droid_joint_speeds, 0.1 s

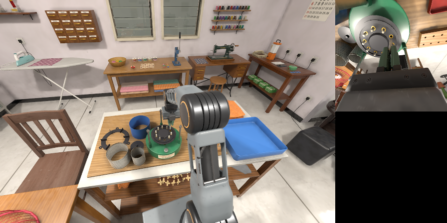R joints 5 25 96 0 59 2, 530 -44 205, 0 1 -100, -14 -99 -1, 6. Torso joints 506. Base. Camera 21 140 744, 73 -24 -64, -31 -95 0

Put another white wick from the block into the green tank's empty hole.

[0.00, -0.01, 0.02, 0.00, -0.02, 0.00, 1.00, 0.000, 0.000, 0.000, 0.00]
